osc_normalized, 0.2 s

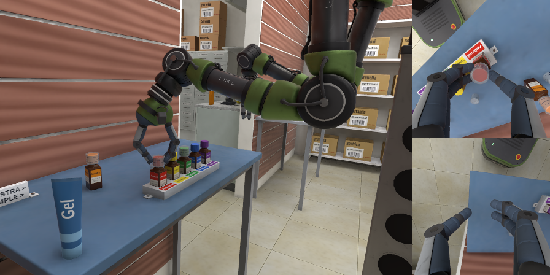R 477 -182 945, -3 6 -100, -42 90 7, 34, tips 0 -26 145, 12 25 147, -12 25 147. L 393 346 884, -3 -5 -100, 50 87 -6, 24, tips 0 20 145, 12 -21 146, -12 -21 146. Base. Camera -155 765 1091, 66 -72 -22, -73 -68 4

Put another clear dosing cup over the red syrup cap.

[0.000, 0.000, 0.000, 0.000, 0.000, 0.000, 0.46, 0.000, 0.000, 0.000, 0.000, 0.000, 0.000, 0.000, 0.000, 0.000, 0.000, -0.004, 0.013, 0.000, 0.000, 0.000, 0.61, 0.000, 0.039, 0.007, 0.000, -0.044, 0.006, 0.000, -0.044, 0.006, 0.000, 0.000, 0.000]
